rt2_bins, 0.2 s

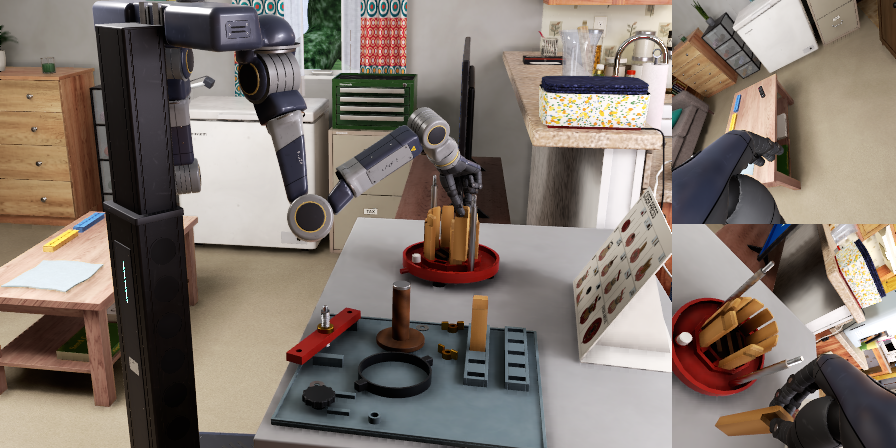R 432 -436 218, 13 -24 -96, 92 39 3, 3, tips 14 37 124, 24 55 126, 6 55 126, -10 43 56, -22 42 51. L 239 449 255, 0 -9 -100, -48 -87 8, 96, tips 15 12 123, 21 -106 124, 4 -106 125, -13 -107 122, -28 -104 102. Base. Camera -802 -1464 715, 61 72 -32, 76 -65 -1

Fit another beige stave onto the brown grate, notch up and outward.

0 145 160 128 127 127 121 255 128 128 128 128 128 128 128 128 128 128 128 128 128 128 128 128 128 128 128 128 128 0 128 128 128 128 128 128 128 128 128 128 128 128 128 128 128 128 128 128
